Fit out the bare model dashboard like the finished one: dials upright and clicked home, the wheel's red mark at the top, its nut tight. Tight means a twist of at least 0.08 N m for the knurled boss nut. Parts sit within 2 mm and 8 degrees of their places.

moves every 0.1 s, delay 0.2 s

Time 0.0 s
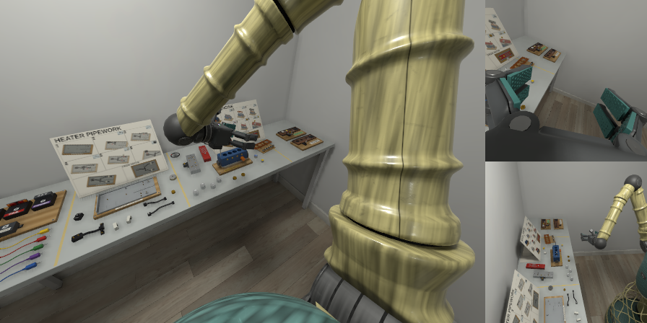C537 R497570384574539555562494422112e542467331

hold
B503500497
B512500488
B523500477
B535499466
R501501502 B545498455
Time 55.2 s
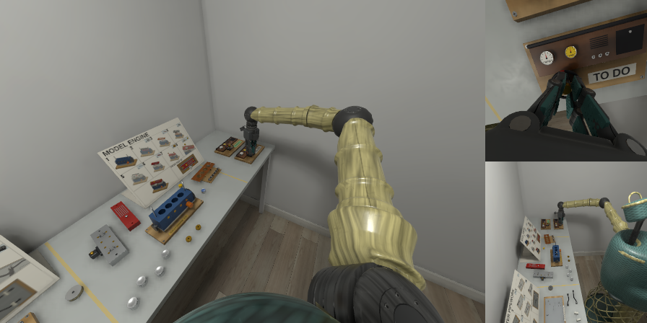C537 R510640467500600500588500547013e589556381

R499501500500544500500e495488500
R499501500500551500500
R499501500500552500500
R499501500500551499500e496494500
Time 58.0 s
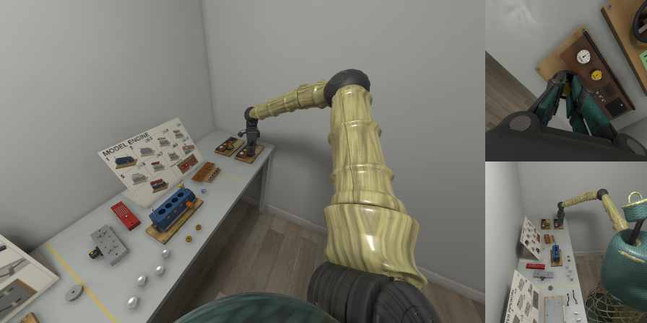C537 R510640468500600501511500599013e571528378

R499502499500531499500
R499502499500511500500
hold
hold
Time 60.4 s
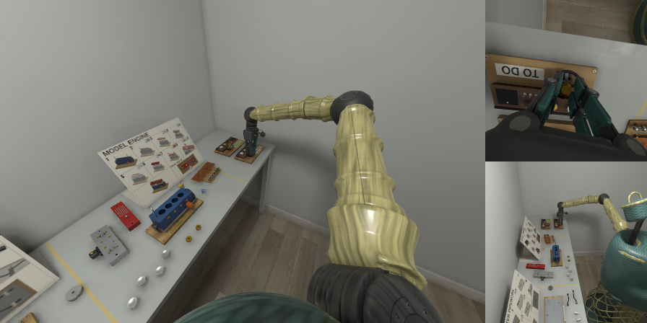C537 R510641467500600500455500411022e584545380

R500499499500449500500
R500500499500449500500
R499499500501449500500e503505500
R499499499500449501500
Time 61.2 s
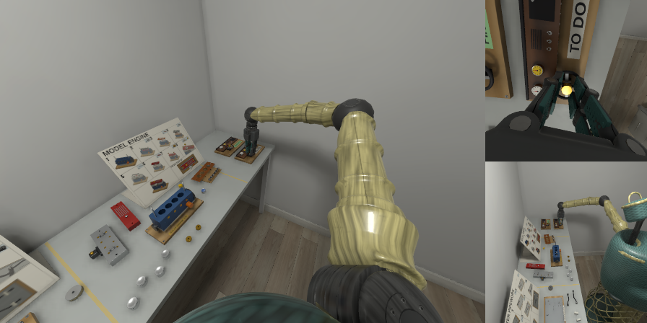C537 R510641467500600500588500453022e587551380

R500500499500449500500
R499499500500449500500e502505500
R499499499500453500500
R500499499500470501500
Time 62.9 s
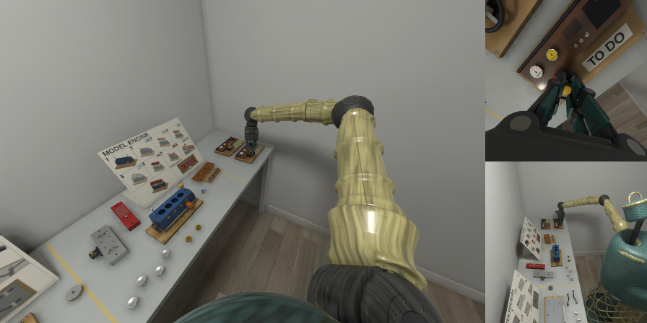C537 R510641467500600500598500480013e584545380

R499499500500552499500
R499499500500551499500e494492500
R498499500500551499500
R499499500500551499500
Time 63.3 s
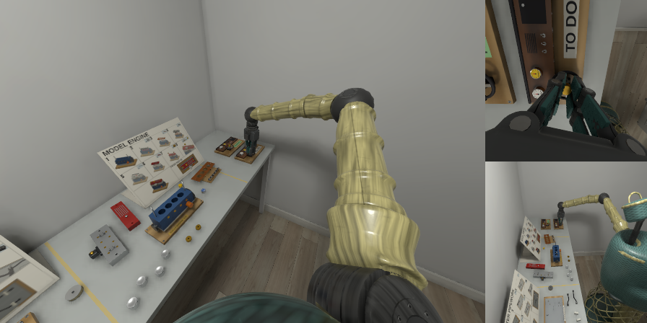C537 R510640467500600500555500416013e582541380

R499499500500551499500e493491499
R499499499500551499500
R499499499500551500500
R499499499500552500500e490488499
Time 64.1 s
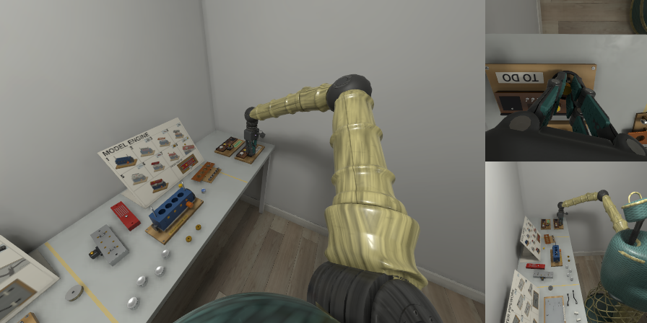C537 R510640467500600500416500446013e574531379

R499500499499554499500e483486498
R499500499499553499500
R499500499500554500500e482486498
R499500499500554500500
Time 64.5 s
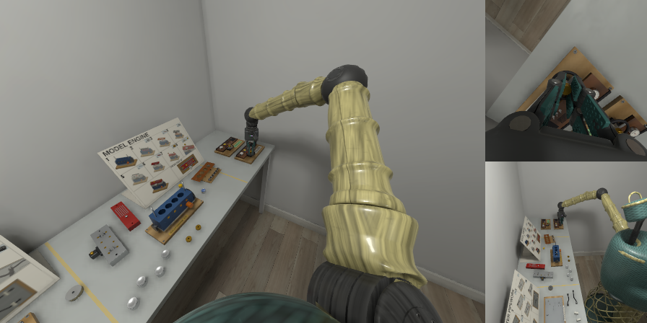C537 R510640467500600500403500525013e567525378

R499500499499553499500e479488498
R499500499499553499500
R499500499500554500500
R499500499500554499500e474487497
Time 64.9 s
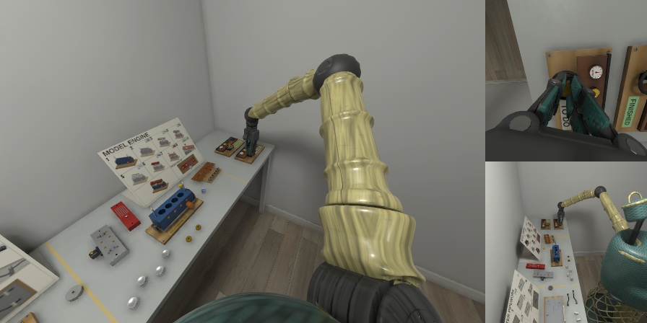C537 R510640468500600500452500588013e558519377

R499500499499553499500
R499501499499554499500
R499500499500544499500e476492497
R499500499500521499500
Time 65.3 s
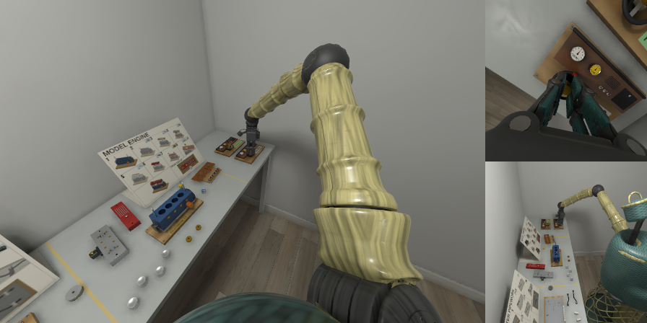C537 R510640468499600500531500595013e545513375

hold
hold
R499500499500492500510
R499500499500482500509
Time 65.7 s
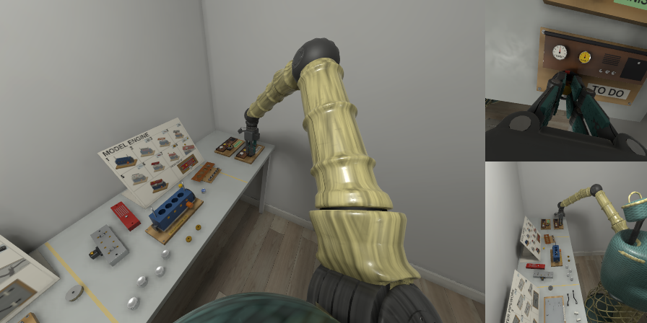C537 R510640468500600500558500582013e543512375

R499500499500467500500
R500500499500454500500e525511504
R500500499500448500500
R500500500500446501500e528514504
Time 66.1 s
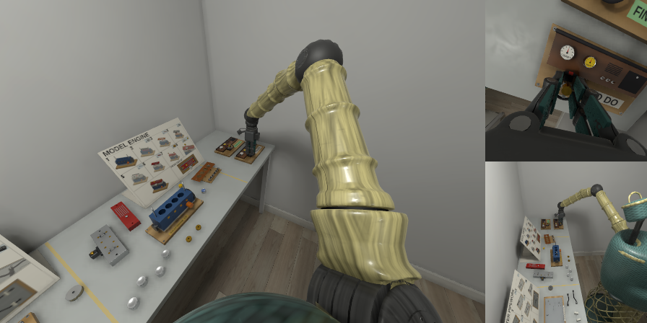C537 R510640467500600500524500597022e550515376

R499500500499446501500
R500500500500448500500e525516504
R500500500500447500500
R499499500500447501500
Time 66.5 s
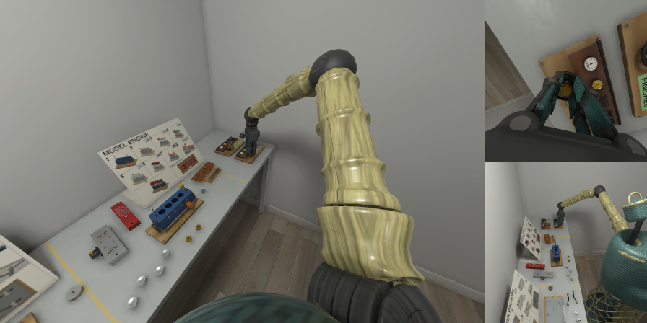C537 R510640467500600500446500584022e561521377

R499499500500447501500e520515503
R500499499500447500500
R500500499500447500500e517515502
R499500499500446501500
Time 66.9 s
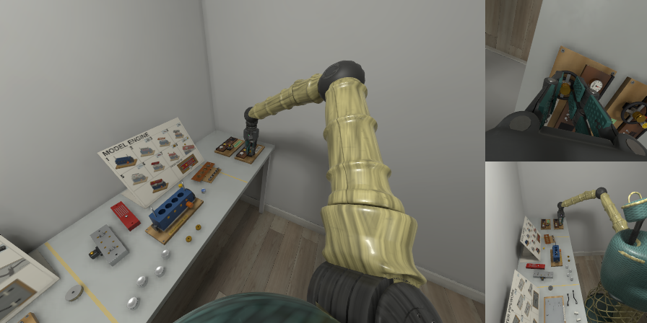C537 R510641467500600500402500519022e569527378

R500500500500447501500
R500499500500447500500e513514501
R499499500500447500500
R499499499500447500500
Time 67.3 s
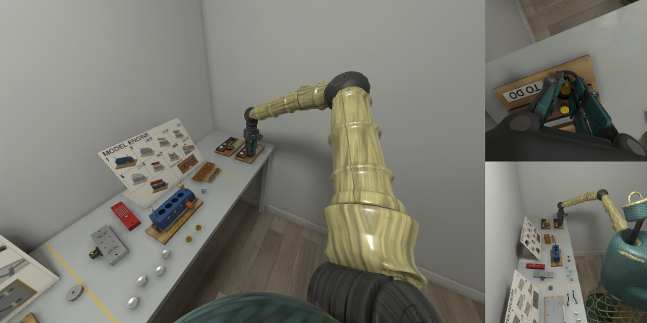C537 R510641467500600500419500441022e575533379

R499499499500447501500e511513501
R500499499500448501500
R501500500500448500500
R499499500501449500500e507510501
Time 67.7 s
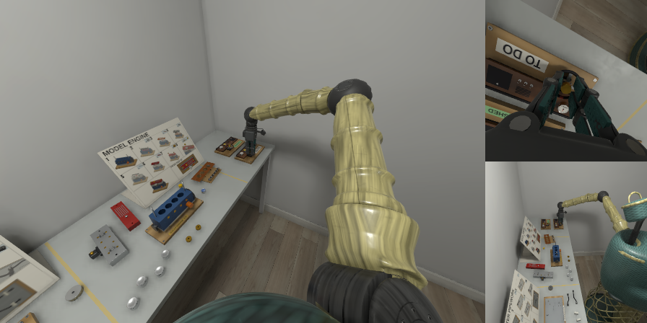C537 R510640467500600500487500401022e580539380

R498499499501449500500
R500500499500449501500
R500500500500449501500e506510501
R499499500500449500500
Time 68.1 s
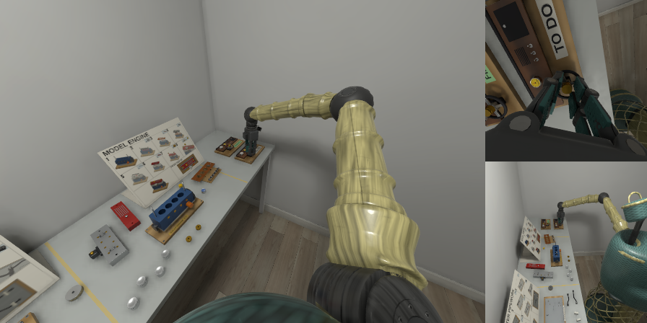C537 R510640467500600500560500420022e582542380

R500499499500450500500e505509501
R500499499500449500500
R500500499500449500500
R499500499500450500500e504510501
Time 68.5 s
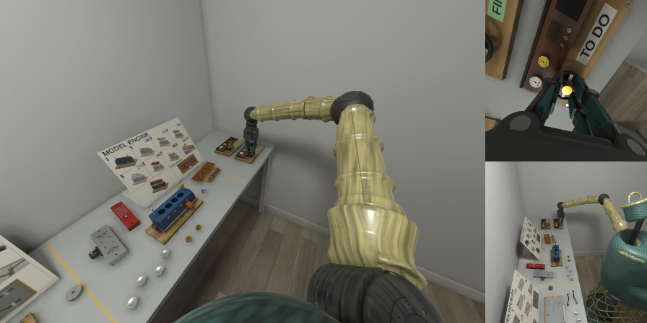C537 R510640467500600500599500485022e585546380

R499499500500461500500
R500499500500482500500
hold
hold
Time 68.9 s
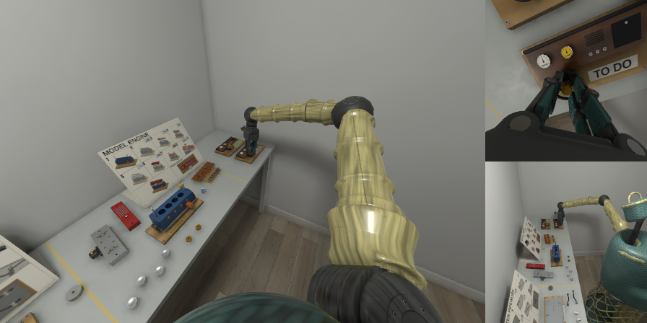C537 R510640467500600500588500547022e585549380

hold
R500499499500508500478
R500499499500518500500
R499499499500532500500
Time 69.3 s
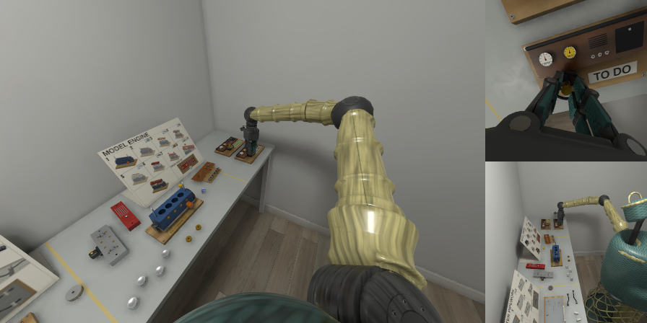C537 R510641467500600500589500546021e585548380

R499499500500544500500e497495500
R499499500500550500500
R499499500501552500500
R499499500501552499500e496492499
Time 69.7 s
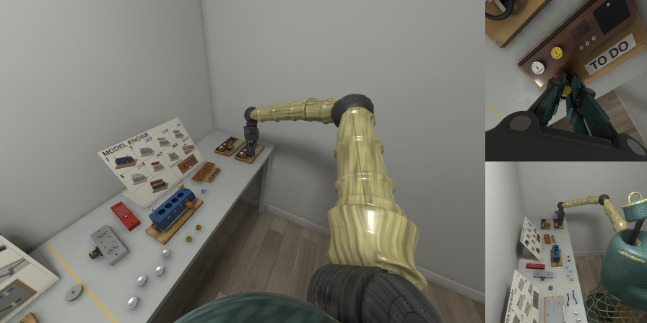C537 R510641467500600500600500495013e584546380

R499499500500551499500
R499499500500552500500
R499499500500551500500e494492500
R499499500500551499500
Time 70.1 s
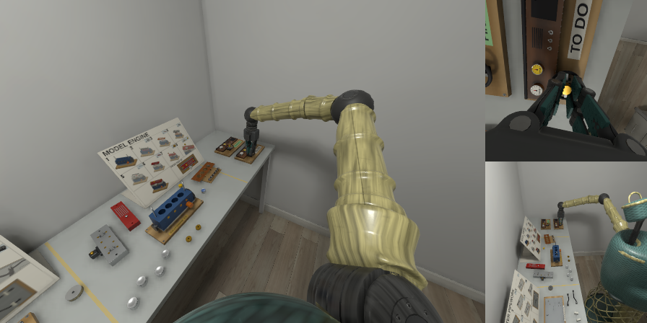C537 R510641467500600500566500425013e582542380

R499499500500551500500e493491500
R499499500500551500500
R499499499500551499500e492490499
R499499499500551499500
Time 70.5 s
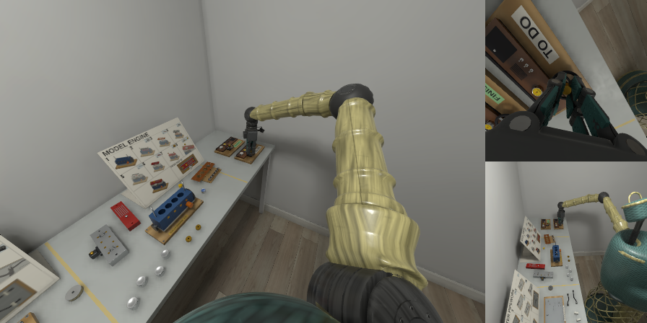C537 R510641467500600500495500400013e579538379

R499499499500551500500
R499499499500551500500e490488499
R499500499499552499500
R499500499499552500500e488489499
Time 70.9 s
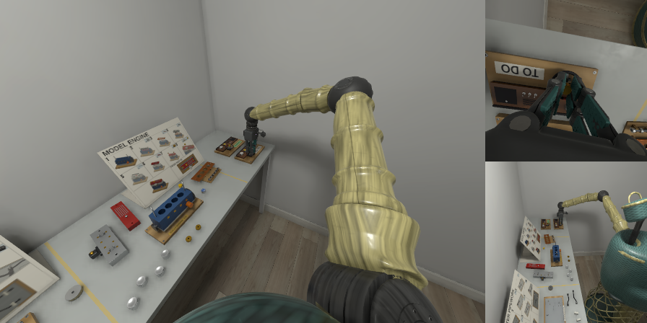C537 R510640467500600500426500433013e575532379

R498500499500551500500
R499500499500551499500e486488499
R499500499500551499500
R499500499500552500500
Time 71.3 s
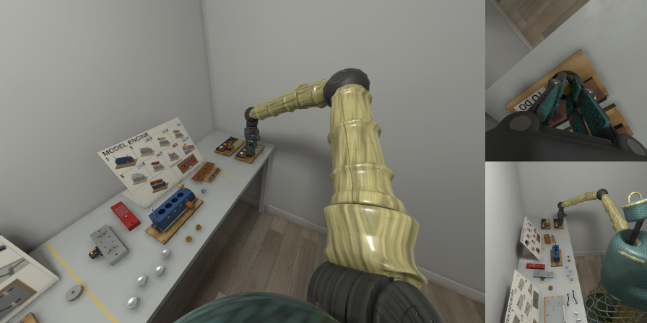C537 R510640467500600500400500505013e569527378

R499500499499550500500e482487498
R499500499499551499500e481488498
R499500499500551499500
R499500499500551499500e478488497
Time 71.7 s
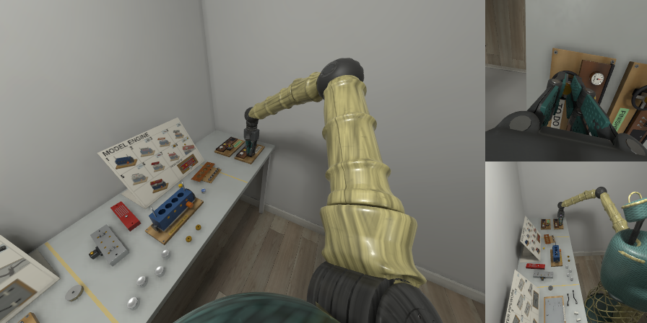C537 R510640468499600500432499574013e562521377

R499500499499551499500
R499500499499551500500
R499500499500551499500e473488497
R499501499500551499500
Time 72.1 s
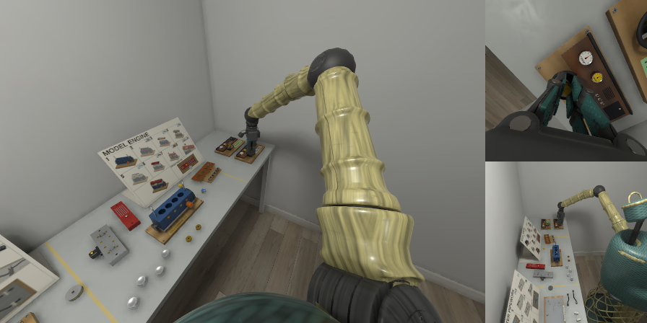C537 R510640468499600500504500600013e551515376

R499501499499547499500
R499501499499529499500
hold
R499500499500501500500
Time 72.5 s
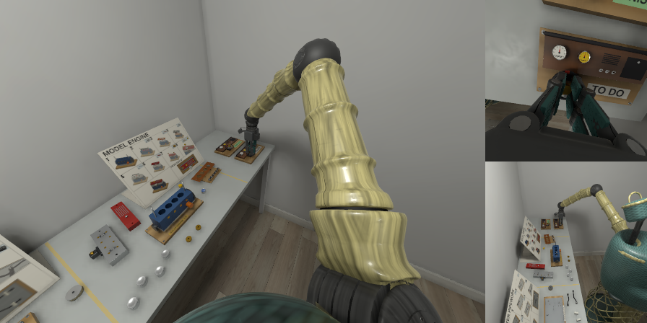C537 R510640468500600500569500573013e541512375

Re504501500
hold
hold
R499500499500492500510
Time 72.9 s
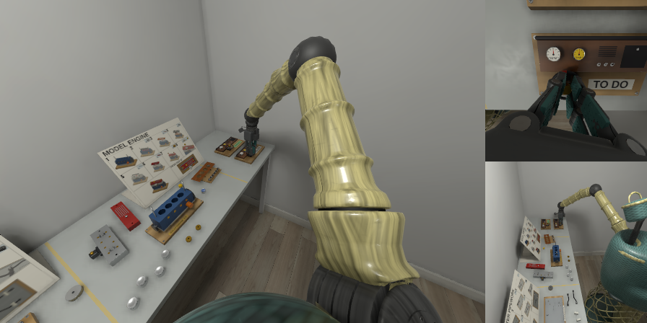C537 R510640468500600500571500570013e541512374

R499500499500482500509
R499500499500466500500e520507503
R499500499500452500500
R501500500500445501500
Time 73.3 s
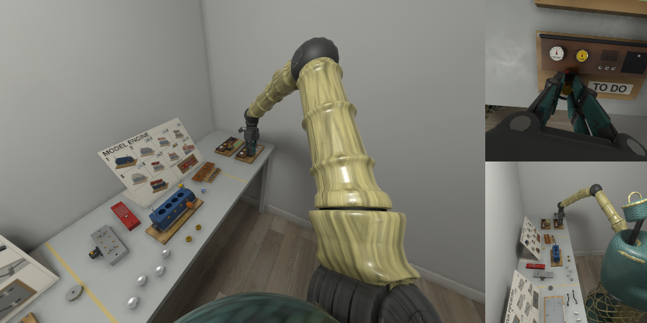C537 R510640467500600500557500582022e546513375

R500500500500445501500e530514505
R499500499500445500500
R499500500500445500500e526516504
R500500500500445501500
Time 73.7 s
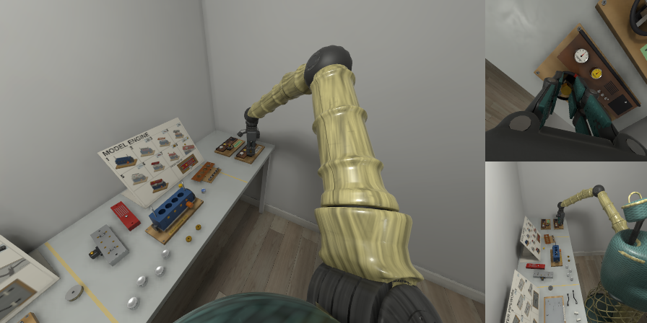C537 R510641467500600500479500598022e557518377

R500499500500446501500
R500499499500446500500e519515503
R499500499500445500500
R500500500500445501500e518516502
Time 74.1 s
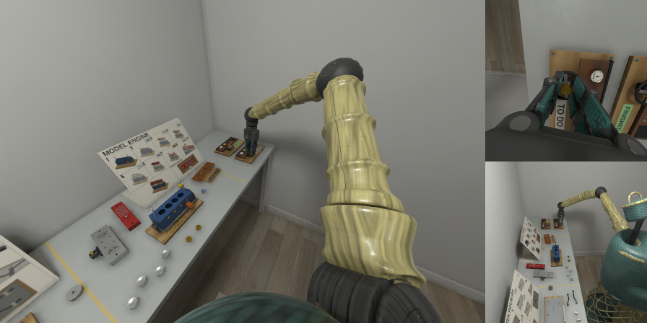C537 R510640467500600500413500550022e567525378

R500499500500446501500
R500499500500446500500e514515502
R498499499500447500500
R499500499500448500500e512513501
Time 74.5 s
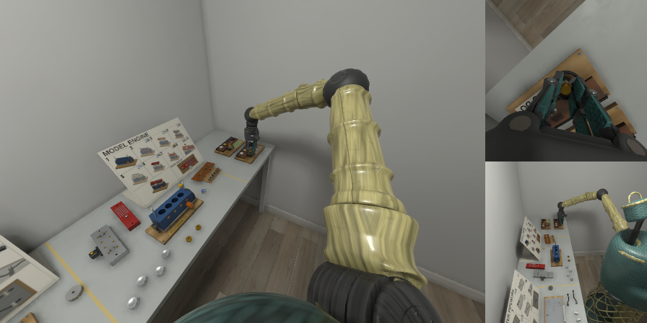C537 R510640467500600500405500469022e574532379

R500500499500448500500
R500499500500448501500
R499499500500448501500e509512501
R500499499500448500500
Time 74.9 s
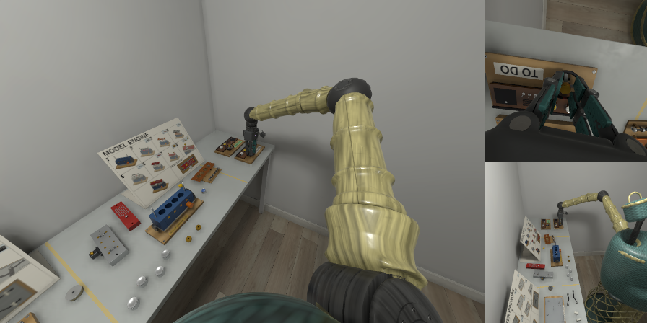C537 R510641467500600500456500410022e578537379

R500500500500448500500e509512500
R499499500501448501500
R499500499500447501500
R499499499500448500500e505509501
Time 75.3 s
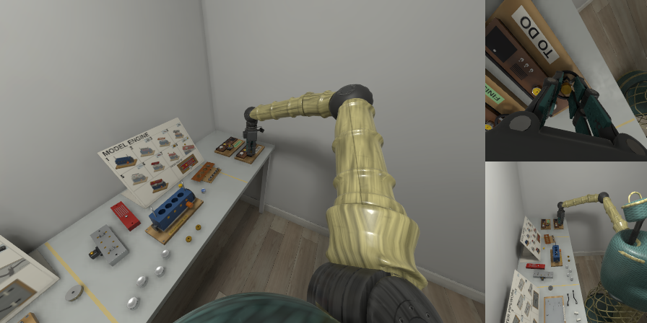C537 R510641467500600500533500406022e582542380

R499499499500448500500
R500500500500448500500
R500499500500449501500e508513500
R499499499500450501500e510517500
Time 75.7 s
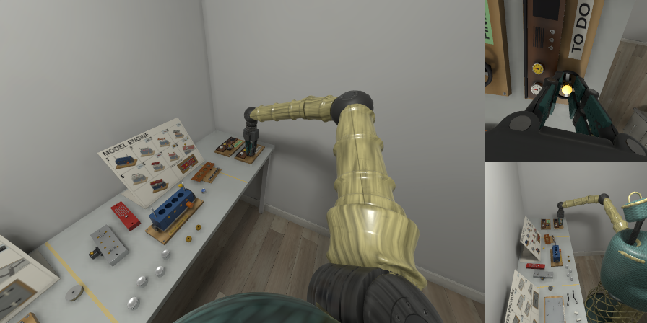C537 R510641467500600500591500458022e584545380

R500500499500450500500e511523501
R499499500501454500500e511527502
R500500500501472500500
R500500499500491500500
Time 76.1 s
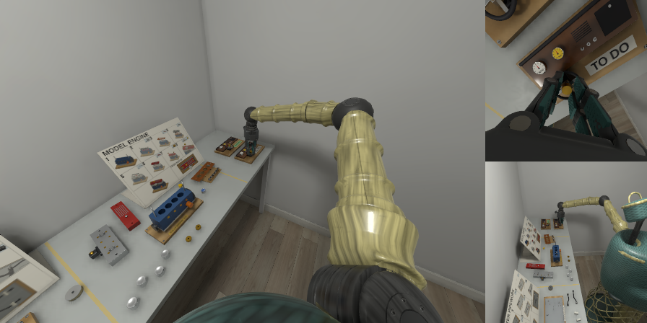C537 R510640467500600500595500532022e588555381

R499498499
hold
R500499499500501500478
R500500499500508500500e501502500
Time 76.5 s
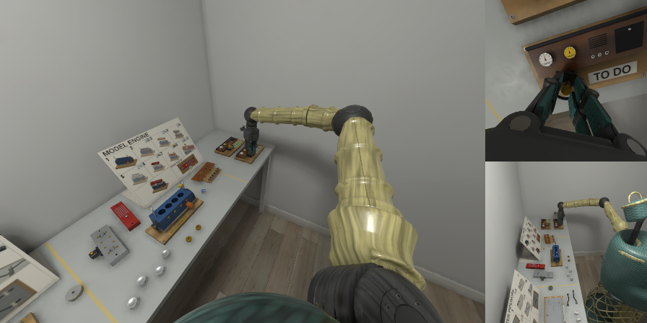C537 R510640467500600500588500547022e589556381

R500500500500517500500
R499499500500532500500
R499499500500545500500e499498500
R499499500500550500500
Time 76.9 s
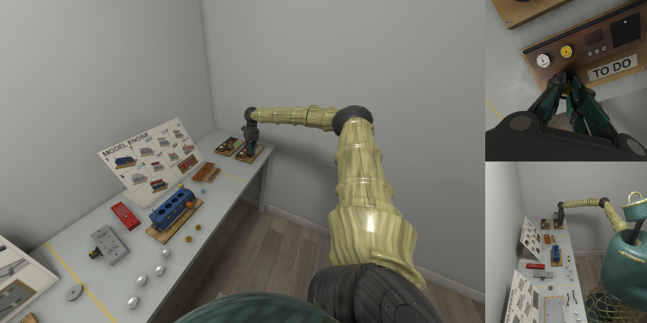C537 R510641467500600500595500530013e589555381

R499499500500552500500
R499499500500552500500e498495500
R499499500500552499500
R499499500500552499500e498497500
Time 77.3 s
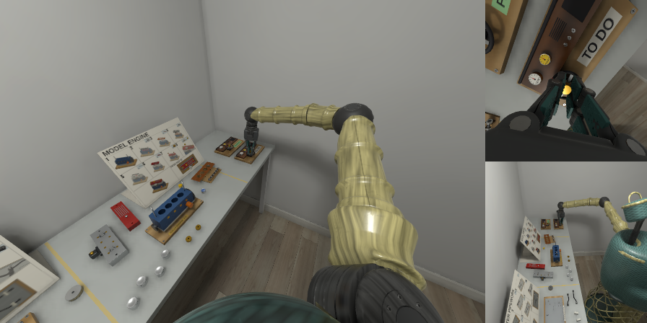C537 R510640467500600500590500456013e588553380

R499499500500552499500
R499499500500551500500
R499499500500551499500e497493499
R498499500500551499500
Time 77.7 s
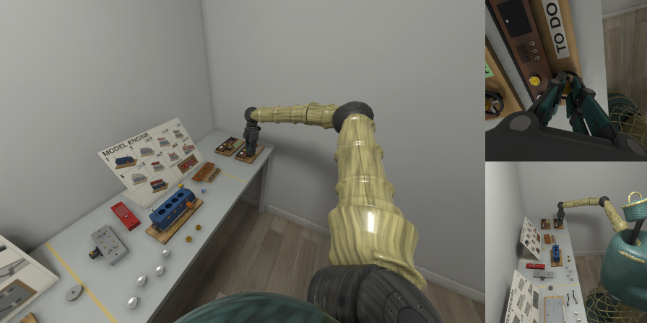C537 R510641467500600500533500406013e587551380

R498499500500552500500e497495500
R499499500500551500500
R499499500500551500500e496493500
R499499500500552499500
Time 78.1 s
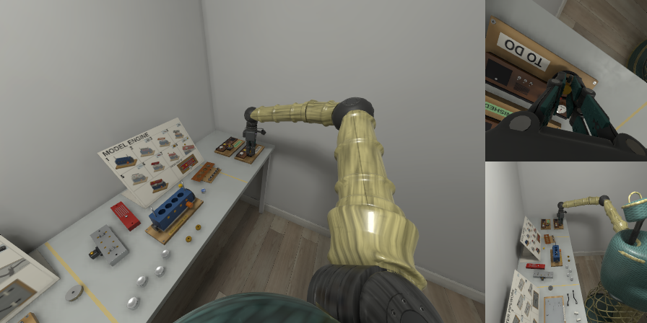C537 R510641467500600500457500410013e586549380

R499499500500551499500e495493500
R498499500500551500500
R499499500500551500500e496494500
R499499500500551500500
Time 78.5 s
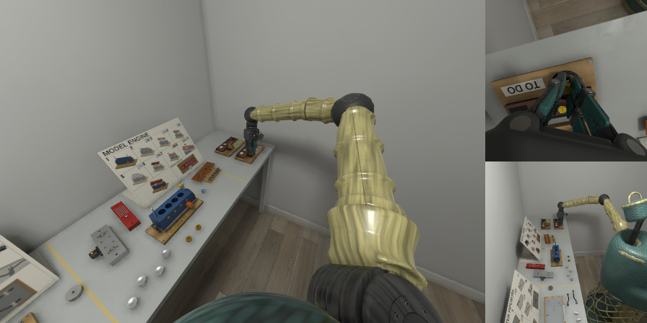C537 R510641467500600500406500467013e584545380

R499499500500552500500
R499499500500551500500e494492500
R499499500500551500500
R499499500500551500500e493491500
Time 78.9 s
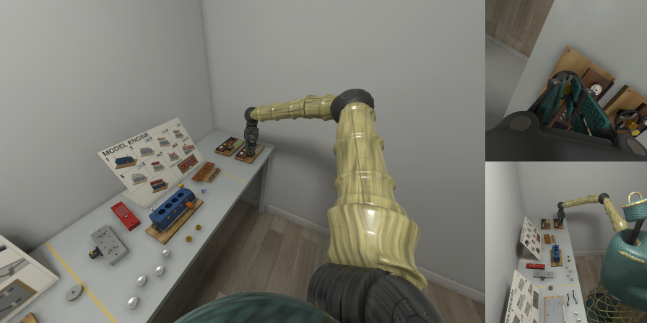C537 R510641467500600500410500543013e582542380

R499500500500551499500
R499500500500552499500e492490499
R499500500500551500500
R499500499500551500500e491489499
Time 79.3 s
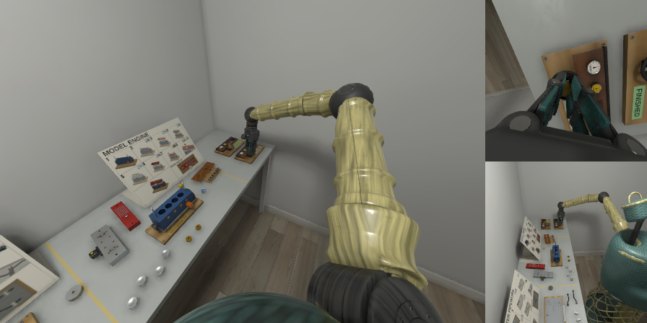C537 R510641467500600500466500594013e579537379

R499500499500549499500
R499500499500537500500e492492500
R499500499500526500500
R499500499499521500500
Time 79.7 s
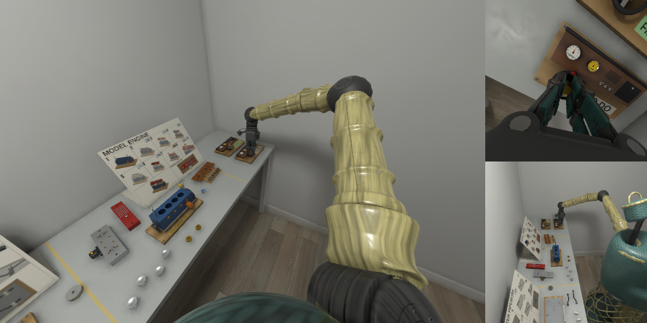C537 R510640467500600500538500592013e575532379

R499500499499519500500e496497500
R498501499499518500500e483486499
R499500499500513500500e476479498
R498500499500505499500
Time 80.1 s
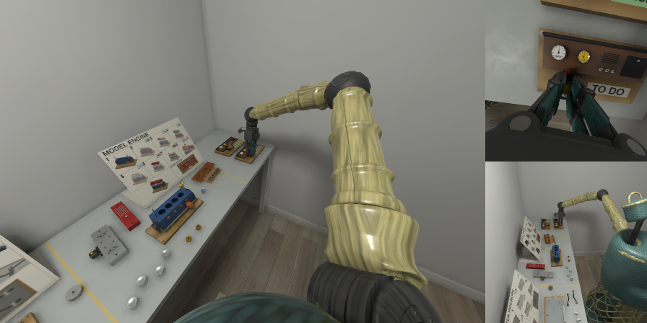C537 R510640467499600500566500575013e571529378

R499500499
hold
R499500499500499500510
R499500499500494500509e497498500
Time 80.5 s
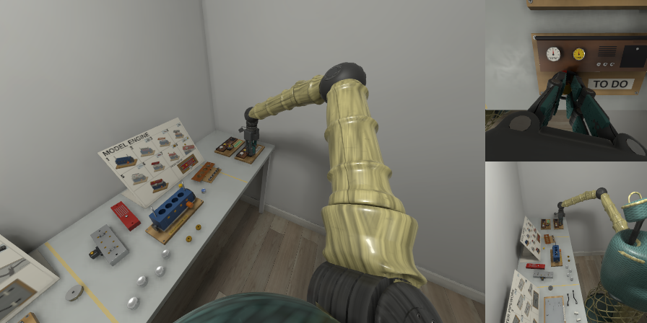C537 R510640467500600500572500570013e567525378

R499500499500486500500e494495499
R500499500500472500500
R500499500500458500500
R500500500500450501500e515513502
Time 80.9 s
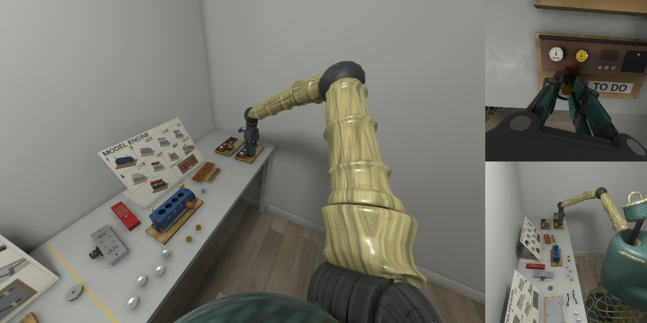C537 R510640467500600500560500580022e567525378

R500500500500448501500e517515502
R500499499500448500500
R499499499500449500500e513514502
R499499499500448500500
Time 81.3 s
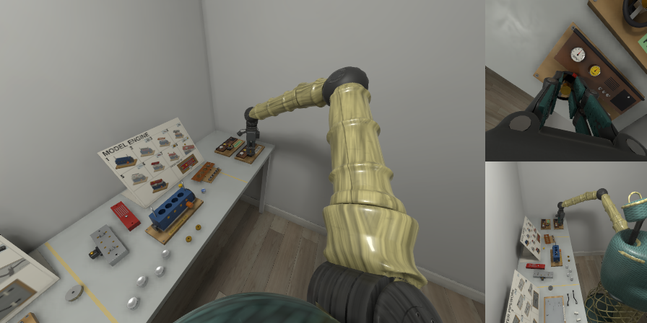C537 R510641467500600500489500599022e573530378

R500500500500448500500e511514502
R499500500500448500500
R500499500500449501500e510512501
R499499499500449501500
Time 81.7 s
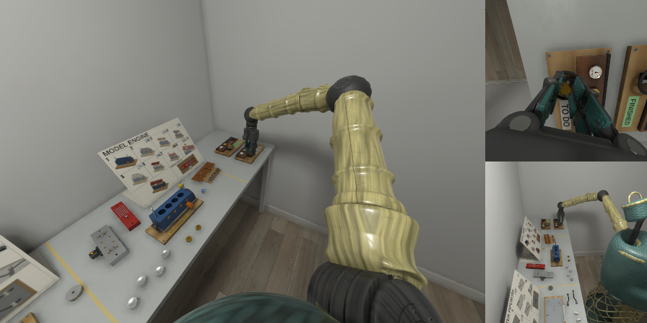C537 R510641467500600500422500562022e577536379

R500500499500448500500e508512501
R499499500500448500500
R500499500500448500500e507511501
R500499499500448500500
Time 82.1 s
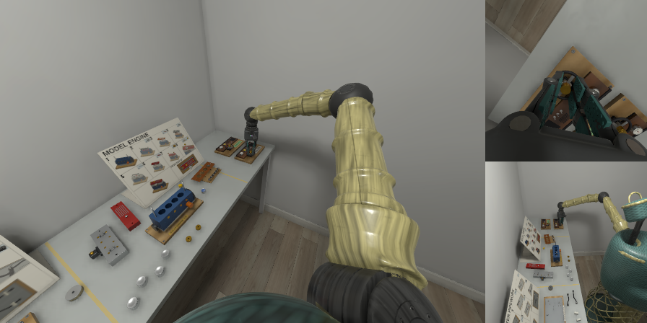C537 R510640467500600500401500488022e581541380

R500500499500448500500
R499500499500448501500e506509500
R499499499500449501500
R500499500500464500500
